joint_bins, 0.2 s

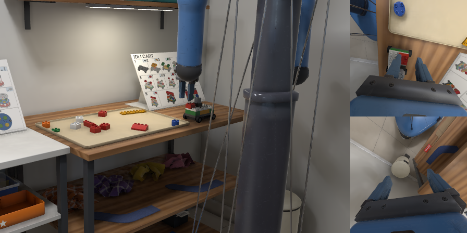R joints 20 -14 122 0 -108 0, 325 -304 115, 0 0 -100, 34 94 0, 94. L joints -22 5 101 0 -106 -42, 439 72 110, 0 0 -100, 90 44 1, 39. Torso joints 815. Base. Camera -1282 786 487, 90 -35 -25, -35 -94 4

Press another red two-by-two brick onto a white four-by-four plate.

128 128 128 128 128 128 255 150 130 132 130 122 117 107 128 128 128 128
